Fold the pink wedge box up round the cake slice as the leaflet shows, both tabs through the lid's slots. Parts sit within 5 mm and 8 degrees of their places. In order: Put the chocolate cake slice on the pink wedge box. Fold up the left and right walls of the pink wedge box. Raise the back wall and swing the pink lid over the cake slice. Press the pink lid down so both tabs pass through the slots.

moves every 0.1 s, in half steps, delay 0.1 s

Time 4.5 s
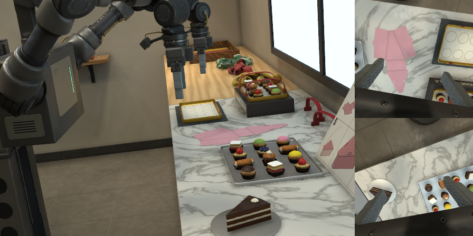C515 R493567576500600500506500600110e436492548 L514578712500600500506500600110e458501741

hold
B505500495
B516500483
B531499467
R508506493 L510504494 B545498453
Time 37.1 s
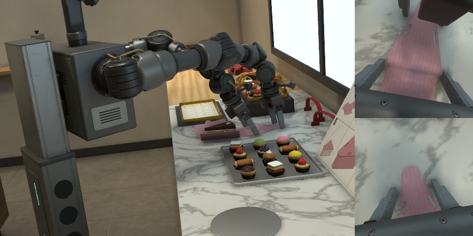C515 R580638702517598504521500402065e528553654 L553637697544589510521500402106e475552721

R500500500500500500496
L500500500500500500497
R498500499500500500497
L500500500500500500497
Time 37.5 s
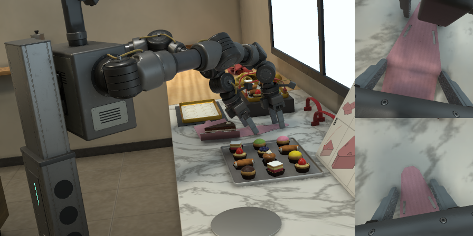C515 R580638702517599504521500402061e528553654 L553637697544589510521500402099e475552721

R500498500500500500497
L500498500500500500497
R500500500500500500497
L497500501500500500497
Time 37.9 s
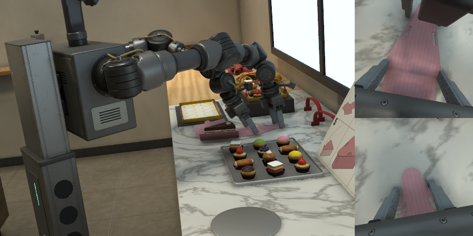C515 R580638702517599504521500402055e528553654 L553637697544589510521500402093e475552721

R498500499500500500497
L500500500500500500497
R500498500500500500497
L500500500500500500497
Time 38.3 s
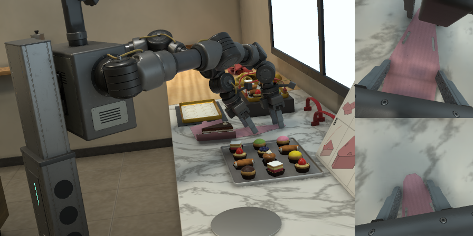C515 R580638702517599504521500402049e528553654 L553637697544589510521500402087e475551722

R500500500500500500497
L500500500500500500497
R499500502500500500497
L498500499500500500497
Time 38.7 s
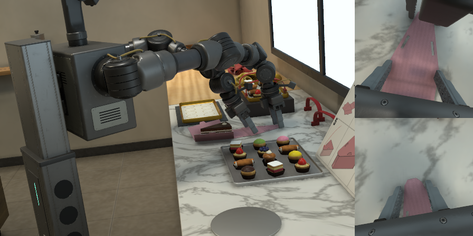C515 R580638702517599504521500402044e528553654 L553637697544589510521500402081e475552721

R500500500500500500497
L500500500500500500497
R498500499500500500497
L500500500500500500497
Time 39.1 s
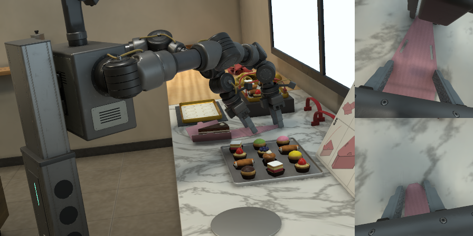C515 R580638702517599504521500402038e528553654 L553637697544589510521500402075e475552721

R500498500500500500497
L500498500500500500497
R500500500500500500497 L500498500
L500500500500500500497
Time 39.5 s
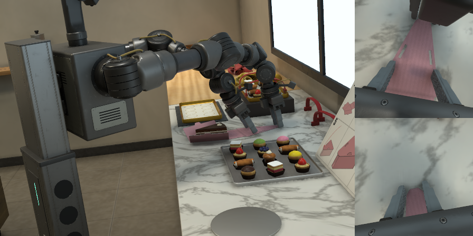C515 R580638702517599504521500402032e528553654 L553637697544589510521500402069e475552721

R500500500500500500497
L500500500500500500497
R500500500500500500497
R498500499 L498498499500500500497
